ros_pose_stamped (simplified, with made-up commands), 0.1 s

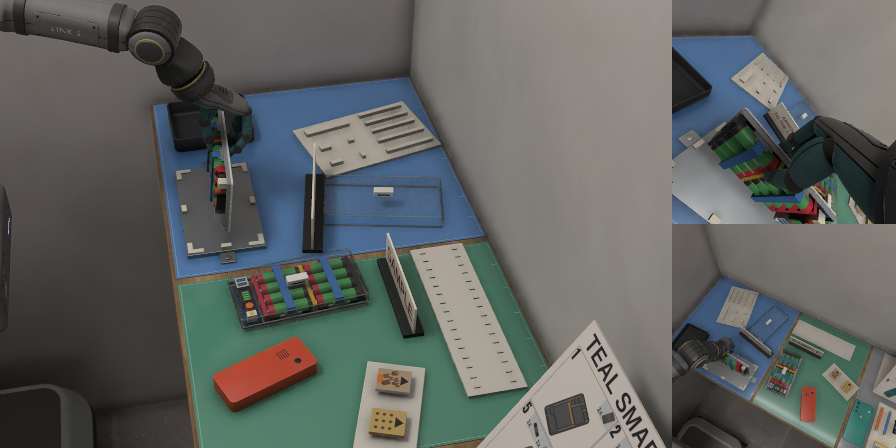R 539 -34 117, -11 -3 -99, 99 -2 -11, 13, tips 13 19 105, 19 44 106, 1 44 105. Base. Camera 435 -1280 1043, 16 74 -66, 98 -21 1
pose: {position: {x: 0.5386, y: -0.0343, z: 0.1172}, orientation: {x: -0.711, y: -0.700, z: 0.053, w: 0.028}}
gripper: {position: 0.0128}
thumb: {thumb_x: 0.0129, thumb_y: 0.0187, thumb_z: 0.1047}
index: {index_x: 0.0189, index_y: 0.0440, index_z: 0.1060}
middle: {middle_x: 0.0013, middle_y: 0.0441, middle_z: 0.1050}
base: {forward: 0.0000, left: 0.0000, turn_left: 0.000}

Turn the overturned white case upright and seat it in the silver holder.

pose: {position: {x: 0.5184, y: -0.0344, z: 0.1133}, orientation: {x: -0.704, y: -0.700, z: 0.098, w: 0.068}}
gripper: {position: 0.0002}
thumb: {thumb_x: 0.0155, thumb_y: 0.0454, thumb_z: 0.0956}
index: {index_x: 0.0159, index_y: 0.0275, index_z: 0.0981}
middle: {middle_x: 0.0040, middle_y: 0.0353, middle_z: 0.1001}
base: {forward: -0.0001, left: 0.0001, turn_left: 0.000}
